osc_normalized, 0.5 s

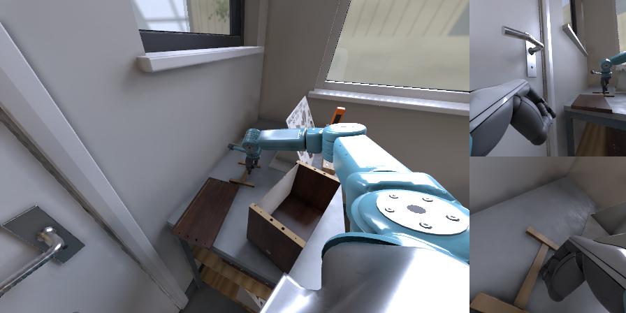R 513 -509 794, -5 23 -97, 30 -92 -24, 0, tips 21 44 80, 17 48 125, 6 44 74. L 393 105 847, 14 -81 -58, -83 22 -51, 0, tips 21 -44 80, 18 -47 124, 6 -44 74. Base. Head -44 37. Camera 158 -61 1309, 58 -56 -59, -70 -72 0

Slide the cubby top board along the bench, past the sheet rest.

[0.272, 0.072, -0.006, 0.014, -0.186, 0.025, 1.00, 0.000, 0.000, 0.000, 0.000, 0.003, -0.006, 0.000, 0.000, 0.000, 0.000, 0.000, 0.000, 0.000, 0.000, 0.000, 1.00, 0.000, 0.000, 0.000, 0.000, 0.000, 0.000, 0.000, 0.000, 0.000, 0.000, 0.000, 0.000, 0.000, 0.000]
